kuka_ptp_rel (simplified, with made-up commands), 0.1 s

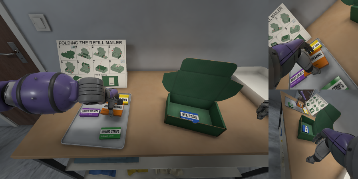R joints 89 77 -61 76 123 -74 -70, 482 -418 134, 4 8 -100, 46 88 9, 64, tips 15 7 124, 21 86 126, 4 86 126, -13 88 121. L joints 95 62 -85 131 38 -79 80, 458 193 65, -2 0 -100, -99 -12 2, 70, tips 15 -3 125, 21 -88 125, 4 -88 125, -12 -88 121. Torso joints 433. Base. Head 14 42. Camera 167 20 473, 72 18 -67, 24 -97 0

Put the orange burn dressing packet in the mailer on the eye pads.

L: PTP_REL {A1 0.18, A2 -0.13, A3 0.12, A4 0.12, A5 0.23, A6 -0.29, A7 0.03}
L: GRIP(54.7)
